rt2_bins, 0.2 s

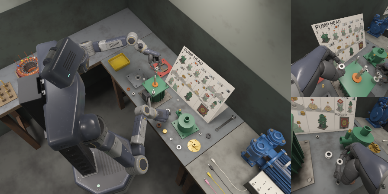R 482 -20 40, 13 31 -94, 92 -39 0, 7, tips 18 31 107, 18 61 109, 6 45 63, -10 42 56, -22 42 51. L 524 220 211, -3 -64 -77, -100 4 0, 5, tips 16 -32 124, 16 -60 126, 7 -45 62, -10 -43 56, -22 -42 51. Base. Camera 198 -695 1466, 13 50 -86, 95 -31 -3

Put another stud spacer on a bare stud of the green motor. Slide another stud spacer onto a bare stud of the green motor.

0 128 128 128 128 128 128 255 128 128 128 128 128 128 128 128 128 128 128 128 128 128 128 128 128 120 128 128 128 255 128 128 128 128 128 128 128 128 128 128 128 128 128 128 128 128 128 128
